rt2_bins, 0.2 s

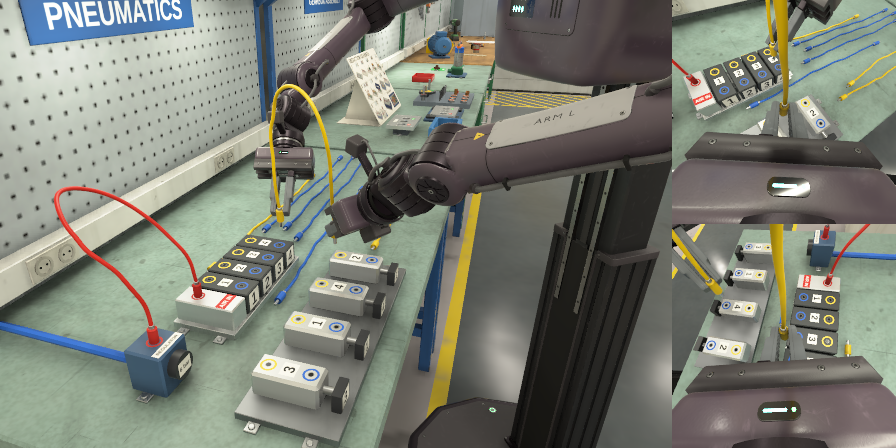R 520 -149 143, 27 70 -66, 93 -37 -1, 12. L 450 -14 157, 24 -75 -61, -95 -32 2, 12. Base. Camera 662 672 510, -26 -86 -43, -96 29 0

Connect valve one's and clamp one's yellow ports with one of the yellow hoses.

0 134 127 128 126 129 119 255 130 136 128 128 128 137 254 128 128 128
